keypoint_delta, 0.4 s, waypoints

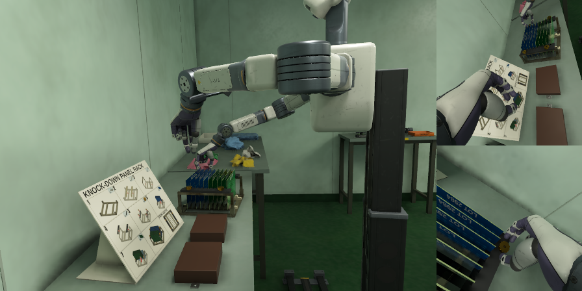R -86 375 1571, -3 99 -14, -99 -2 11, 31, tips 15 24 124, 23 70 125, 6 70 125, -10 40 66, -21 39 59. L -87 160 942, 0 100 0, 42 0 -91, 11, tips 15 -34 124, 24 -60 126, 7 -60 126, -10 -40 66, -22 -39 59. Base. Camera 1336, -1 16 99, 100 5 0

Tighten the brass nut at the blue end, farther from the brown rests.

R500509499495500500504500499t500502500i500497500m500498500r500500500l501500500 L500500500502500496498500504t500501500i500499500m500500500r500500500l501499500 B500500500
